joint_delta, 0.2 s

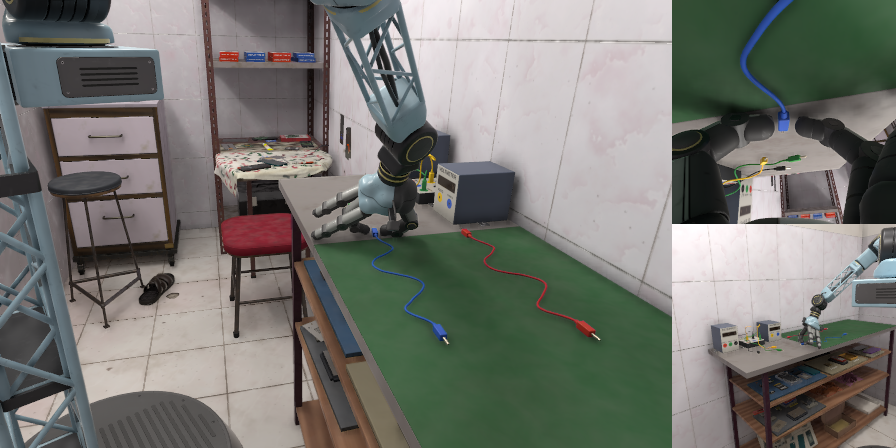R joints 82 78 50 111 127 -30 31, 547 -255 856, 22 45 -87, -81 58 10, 20, tips 0 -22 155, 30 125 157, 0 22 160, -30 125 157. Torso joints 687. Camera -101 -922 1242, 58 72 -37, 78 -62 2

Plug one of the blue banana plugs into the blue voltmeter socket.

R501506498496503494498502t500498504i500500499m500499500r500500500
